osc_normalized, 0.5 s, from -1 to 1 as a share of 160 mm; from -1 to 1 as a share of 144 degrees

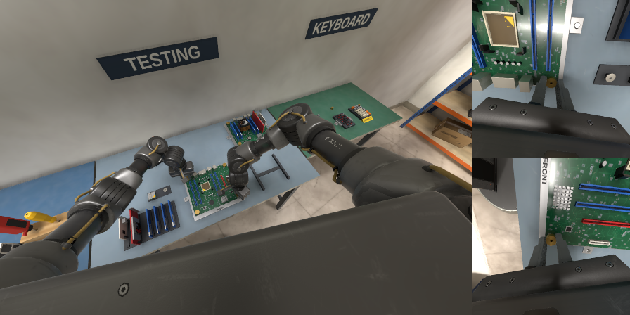R 390 -81 44, 0 -1 -100, 86 51 0, 20. L 535 169 44, 0 0 -100, -3 100 0, 20. Base. Camera 118 -15 813, 53 -11 -84, -20 -98 0

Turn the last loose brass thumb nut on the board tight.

[0.002, 0.001, 0.000, 0.002, 0.000, -0.437, 0.79, 0.001, 0.000, 0.006, 0.001, 0.002, -0.444, 0.79, 0.000, 0.000, 0.000]
